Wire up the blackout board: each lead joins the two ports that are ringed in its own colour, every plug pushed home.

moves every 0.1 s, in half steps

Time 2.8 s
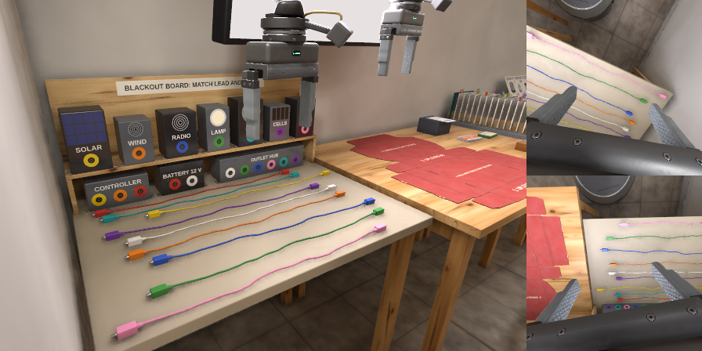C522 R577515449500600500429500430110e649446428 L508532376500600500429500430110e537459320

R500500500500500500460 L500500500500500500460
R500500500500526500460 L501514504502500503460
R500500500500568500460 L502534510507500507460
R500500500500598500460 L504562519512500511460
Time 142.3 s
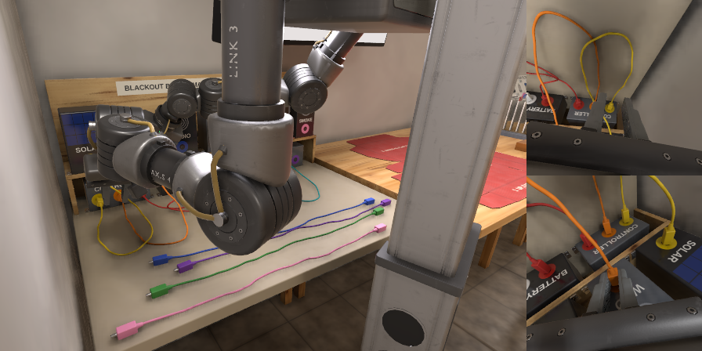C522 R416572462436574521427450453014e526526467 L421580407465585541416491447025e497543337

hold
R491500513
R497502504
R501500502
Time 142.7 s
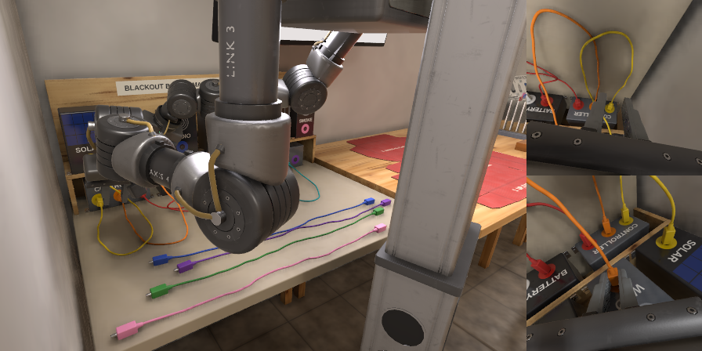C522 R416572462436573522427450453014e527527468 L421580408466585540416491447025e497543337

R501500502501502502511
hold
hold
hold
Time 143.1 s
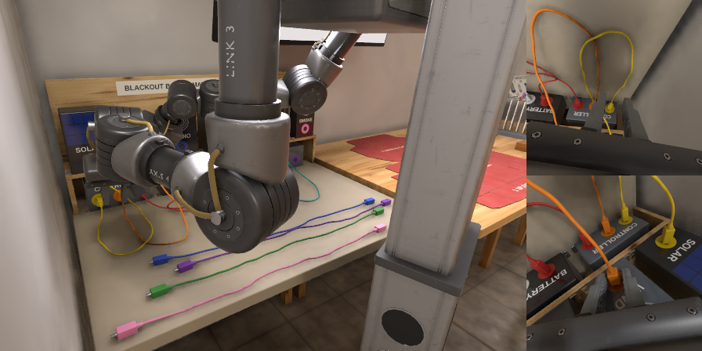C522 R416572462436573522427450454025e527527468 L421580408466585540416491447025e497543337

hold
hold
hold
R508494494 L500500500502494499500
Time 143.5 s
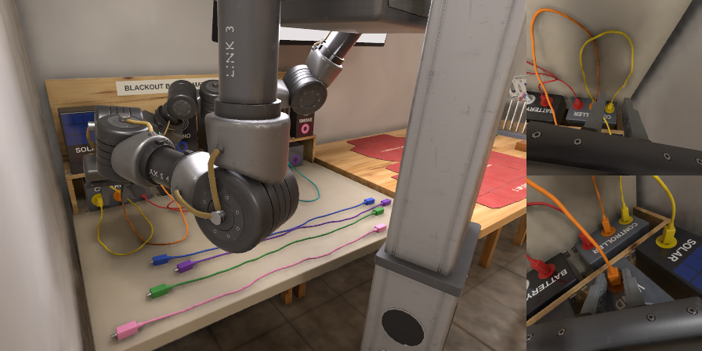C522 R416572462436573522427450454025e527527468 L421580408466585540416491447025e497543337

R517486489 L501504502502488499500
R530474480e520508517 L501506502500486500500
R540470478499502498500 L503506501500484500500
R560482486496510493500 L500504500503482501500
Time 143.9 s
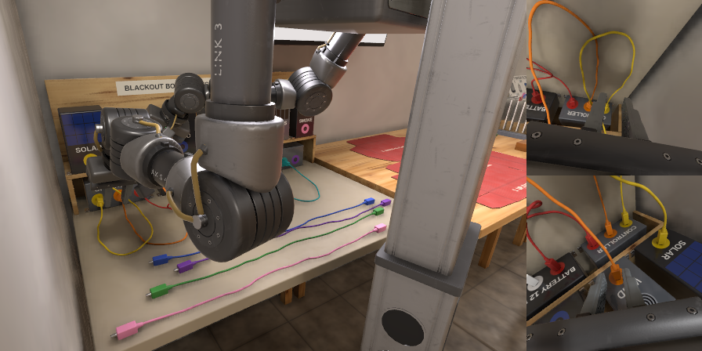C522 R423567458436574523426450455025e531528470 L421581408462585537422492438025e495542332

R578500499495518489500 L502506499503482501500
R593514507494526487500 L502506499500484500500
R599520511495532489500 L503506501500484500500
R597524512496534491500 L501506502502484499500
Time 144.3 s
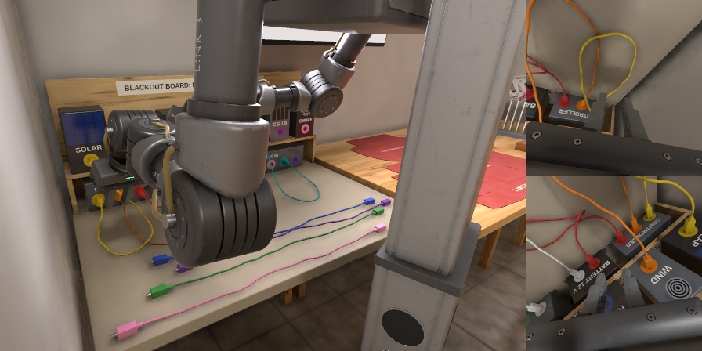C522 R442570459447579530415455472025e539530475 L421582408457584533430492429025e490542327

R589524513496532493500 L500506500502486499500
R556516510498520496500 L500504500500492500500
hold
L500500500
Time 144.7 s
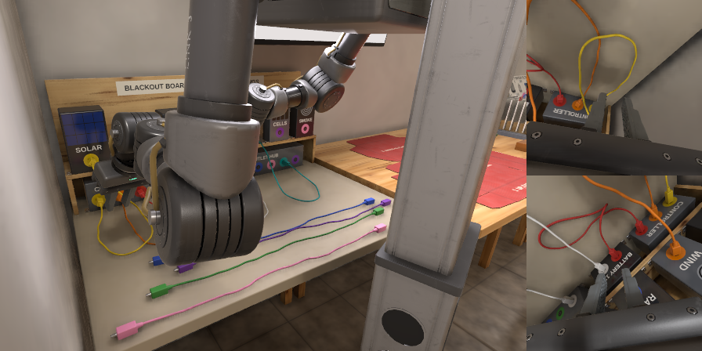C522 R452572461453581535412456482025e541528483 L421583408456584531434493425025e487541326

hold
hold
hold
hold
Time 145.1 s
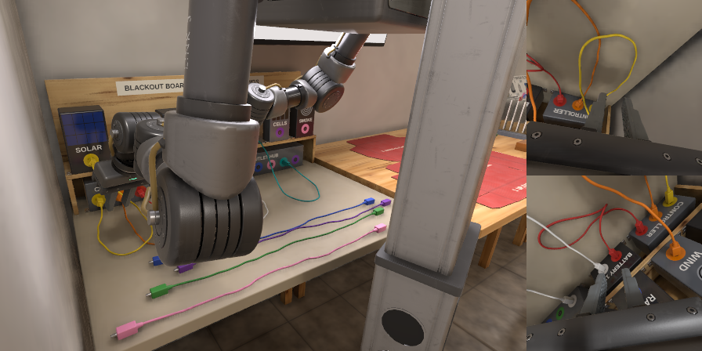C522 R452572461453581535412456482025e540528483 L421583408456584531434493426025e486541326

hold
hold
B496500502
B485500509
R500498500 B469500517
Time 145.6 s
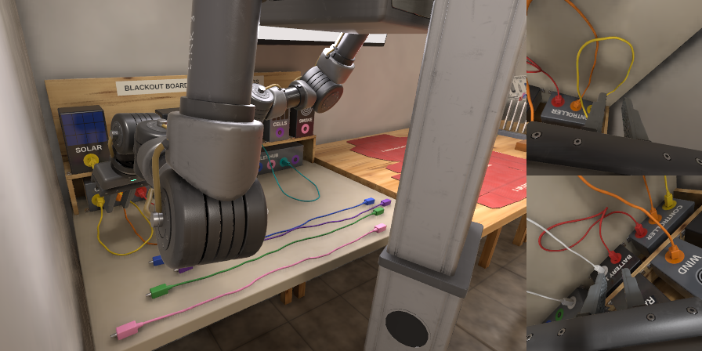C522 R451573458452581534412456481025e540528481 L422584405456585530435493424025e490541323

B455500521
R509492491 L509492491 B447500524
B444499528
B447500527
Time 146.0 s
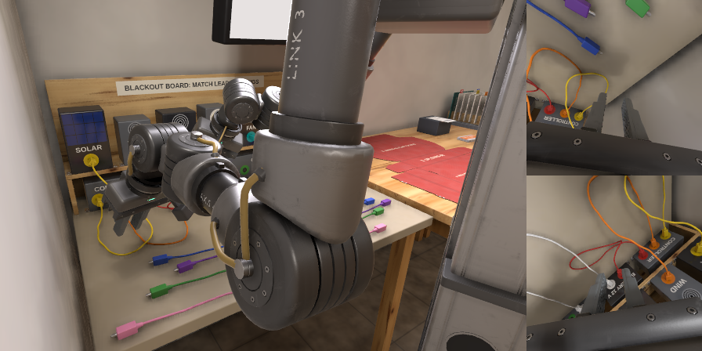C522 R463572436449581530414456473025e549528468 L439583381453584526442493419025e512541306

B457500522
B470501515
B487501506
hold
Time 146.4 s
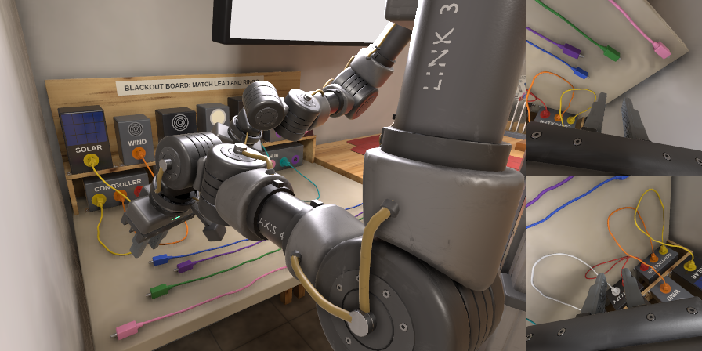C522 R472572424448581528416456469025e556528460 L451583368451584524446493416025e527541297

hold
hold
hold
hold
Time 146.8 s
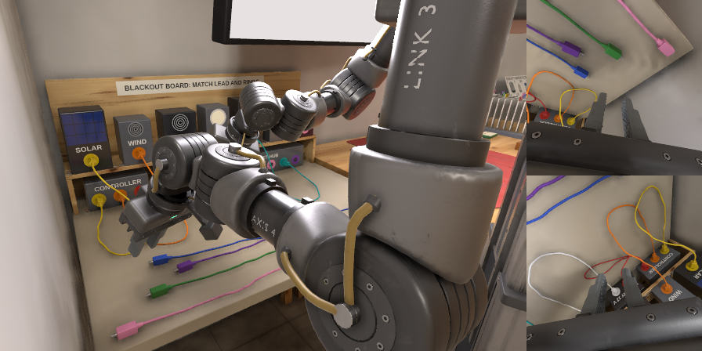C522 R471573426448581527415456469025e556528461 L449583369452584524446493416025e527541298

hold
hold
hold
R518510511493504498500 L499500503501498496500 B500500500
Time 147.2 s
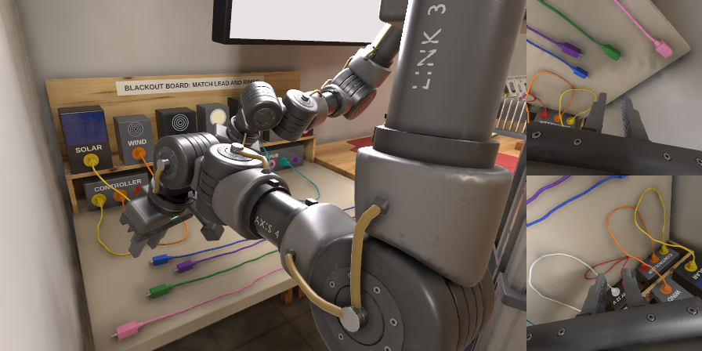C522 R471572425448581527416456469025e556528461 L449583369452584524446493416025e527541297

R541520518486508494500 L503498501503496489500
R569534533478514490500 L505498503504492480500
R585538542474518489500 L508500504504488473500
R595540548471522488500 L508502504502482474500
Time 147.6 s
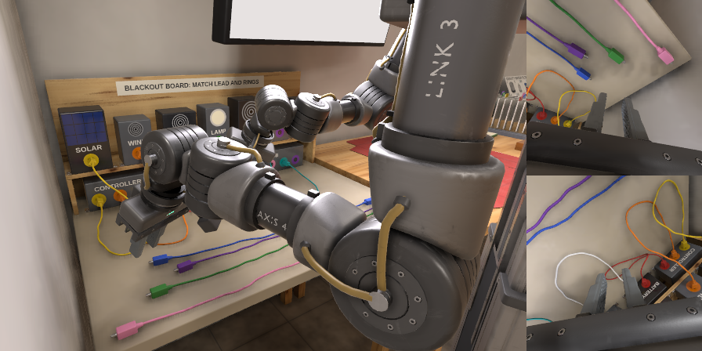C522 R483578431455587520411458483025e574536456 L450583369461589524450501413025e533543309

R599538548472524486500 L507502502499478477500
R598532544476528484500 L503504495496474482500
R601526539480530483500 L501506491493470485500
R599522536482532483500 L504508492493468490500
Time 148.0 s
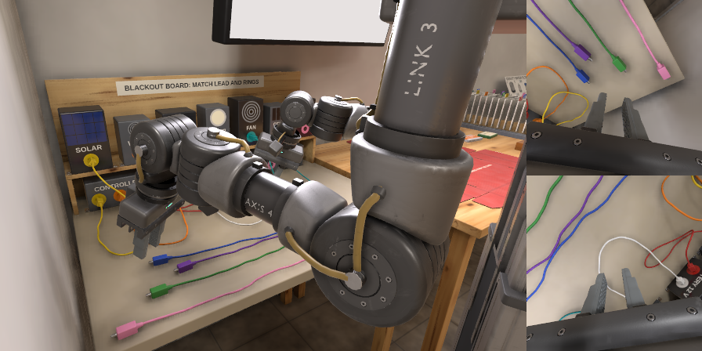C522 R504585440468594510406467507025e598542440 L451584369470594516467506406025e527543312

R599518536486532481500 L505506494492468494500
R601516533490534480500 L505508496491468497500
R599512529493534479500 L503508495492468501500
R600512523496534480500 L505510494492468502500
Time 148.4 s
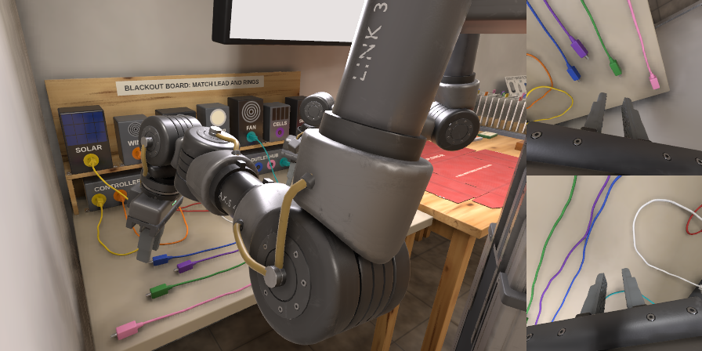C522 R525588447483598508407481531025e610541439 L452585368470595503490500401025e513540304

R600510519500534479500 L505510494492468502500
R599510515502534479500 L505510494491470505500
R597512515503534478500e547476556 L505510496492470507500
R598512511508534479500e545472555 L504512499492468509500
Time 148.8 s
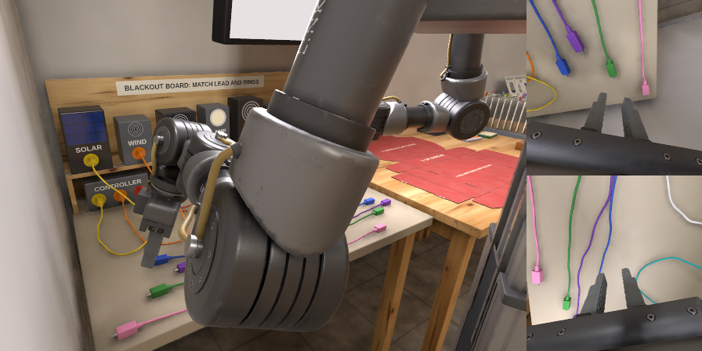C522 R543590450497599510414492550025e621537450 L453587366468594492509495401025e500536301

R595512508510532478500e539470557 L504512499495468510500
R596512505512532479500e532470555 L504514499495470512500
R592514505514532479500 L504516501496470514500
R590516501514530479500 L504518505497470516500
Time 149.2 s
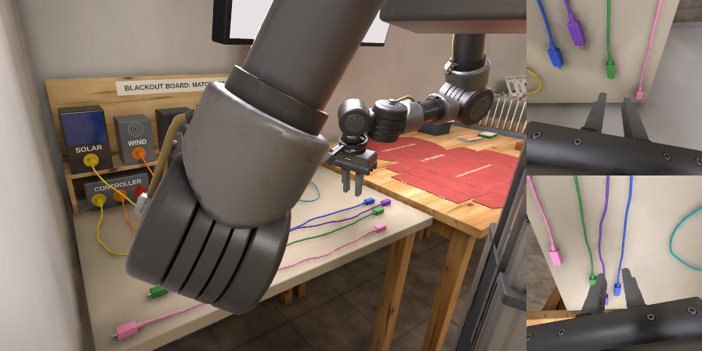C522 R565593451517597517429500571025e628531461 L453591366462590479535493406025e491532304

R588516499516530478500 L503522510499472517500
R573514500514524483500 L502524514503476516500
R555510501511518488500 L502522514505482515500
R531506499506510492500 L501512510504490511500
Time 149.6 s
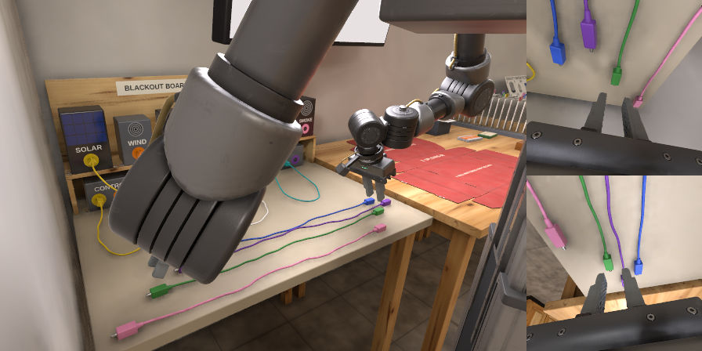C522 R580596452532592522443500582025e631527466 L454595369456586473551499414025e487531311

hold
hold
hold
hold
